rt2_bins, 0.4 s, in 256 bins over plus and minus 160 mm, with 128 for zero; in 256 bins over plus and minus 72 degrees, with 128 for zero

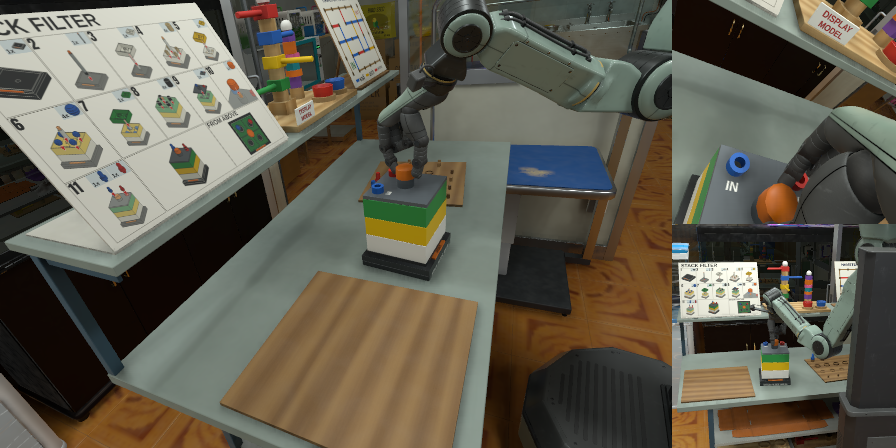R 580 286 213, -8 3 -100, 93 -35 -8, 22, tips 20 28 149, 20 83 151, 8 54 76, -13 50 67. Base. Camera 316 914 494, 50 -70 -50, -85 -52 -12

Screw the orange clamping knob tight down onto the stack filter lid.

0 128 129 128 128 129 187 189 128 125 128 127 135 127 128 128 134 128 126 134 128 128 128
